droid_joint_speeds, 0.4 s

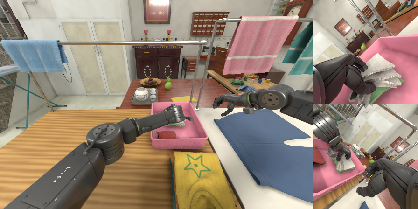R joints 123 70 -120 102 98 -35 3, 582 -293 975, 27 14 -95, 84 44 31, 36, tips 13 15 105, 18 63 105, 3 63 105, -11 64 102, -23 65 91. L joints 82 -6 -90 52 29 -59 73, 698 -108 846, 34 -2 -94, -94 6 -34, 45, tips 13 -10 104, 18 -68 105, 3 -68 105, -11 -68 102, -23 -69 92. Torso joints 590. Base. Head 0 32. Camera 144 -2 1282, 85 0 -53, 0 -100 0

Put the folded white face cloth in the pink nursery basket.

[0.00, 0.00, 0.00, 0.00, 0.00, 0.00, 0.00, 0.56, 0.000, 0.000, 0.000, 0.000, 0.000, 0.000, 0.000, 0.000, 0.000, 0.000, 0.000, 0.000, 0.000, 0.000, 0.000, 0.01, 0.01, 0.03, 0.03, 0.09, -0.06, -0.06, 0.45, 0.000, 0.000, 0.000, 0.000, 0.000, 0.000, 0.000, 0.000, 0.000, 0.000, 0.000, 0.000, 0.000, 0.000, 0.000, 0.000, 0.000, 0.000, 0.000, 0.00, 0.00]
